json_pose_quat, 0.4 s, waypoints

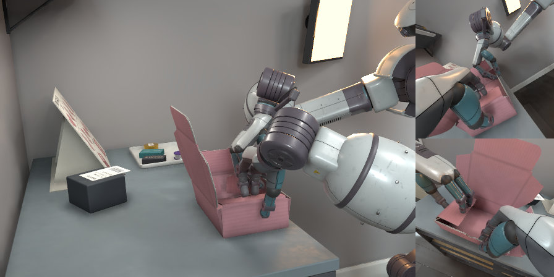R 706 101 917, -18 24 -95, 98 9 -17, 0, tips 22 47 153, 32 64 154, 7 66 154. L 757 245 930, 6 -32 -94, -11 94 -33, 52, tips 21 -21 154, 30 -94 155, 5 -94 154. Base. Camera 1026 1145 1283, -18 -96 -22, -98 19 -5
{"right": {"position": [0.706, 0.101, 0.917], "rotation": [0.151, -0.675, -0.722, -0.027], "gripper": 0.000, "thumb": [0.022, 0.047, 0.153], "index": [0.032, 0.064, 0.154], "middle": [0.007, 0.066, 0.154]}, "left": {"position": [0.757, 0.245, 0.930], "rotation": [0.019, -0.059, 0.984, -0.165], "gripper": 0.052, "thumb": [0.021, -0.021, 0.154], "index": [0.030, -0.094, 0.155], "middle": [0.005, -0.094, 0.154]}, "base": [0.000, 0.000, 0.000]}

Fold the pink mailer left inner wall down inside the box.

{"right": {"position": [0.715, 0.102, 0.909], "rotation": [0.208, -0.675, -0.707, 0.037], "thumb": [0.026, 0.078, 0.140], "index": [0.029, 0.047, 0.145], "middle": [0.007, 0.055, 0.149]}, "left": {"position": [0.759, 0.246, 0.923], "rotation": [0.013, -0.056, 0.986, -0.158], "gripper": 0.053, "thumb": [0.022, -0.021, 0.154], "middle": [0.006, -0.095, 0.155]}}
